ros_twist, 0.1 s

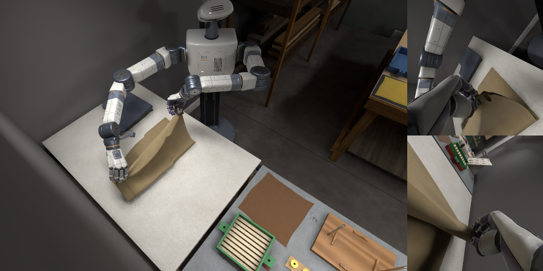R 772 -462 126, 41 -24 -88, 77 60 19, 1, tips 18 46 120, 25 62 126, 4 61 125, -12 56 122, -28 57 109. L 455 -197 213, 31 -18 -93, 72 69 11, 0, tips 18 -46 122, 22 -60 127, 4 -55 125, -13 -50 122, -28 -52 109. Base. Camera 1258 -69 1061, -61 1 -80, 3 100 -2

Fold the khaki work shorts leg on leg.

right_twist: {linear: {x: -0.048, y: -0.043, z: -0.049}, angular: {x: 0.04, y: 0.00, z: 0.06}}
right_gripper: {position: 0.000}
right_thumb: {thumb_x: 0.000, thumb_y: 0.000, thumb_z: 0.000}
right_index: {index_x: 0.000, index_y: 0.000, index_z: 0.000}
right_middle: {middle_x: 0.000, middle_y: 0.000, middle_z: 0.000}
right_ring: {ring_x: 0.000, ring_y: 0.000, ring_z: 0.000}
right_little: {little_x: 0.000, little_y: 0.000, little_z: 0.000}
left_twist: {linear: {x: -0.089, y: -0.083, z: -0.095}, angular: {x: 0.04, y: -0.01, z: 0.04}}
left_gripper: {position: 0.000}
left_thumb: {thumb_x: 0.005, thumb_y: -0.035, thumb_z: -0.025}
left_index: {index_x: -0.004, index_y: 0.020, index_z: -0.010}
left_middle: {middle_x: 0.005, middle_y: 0.010, middle_z: -0.005}
left_ring: {ring_x: 0.000, ring_y: 0.000, ring_z: 0.000}
left_little: {little_x: 0.000, little_y: 0.000, little_z: 0.000}
cmd_vel: {linear: {x: 0.000, y: 0.000}, angular: {z: 0.00}}
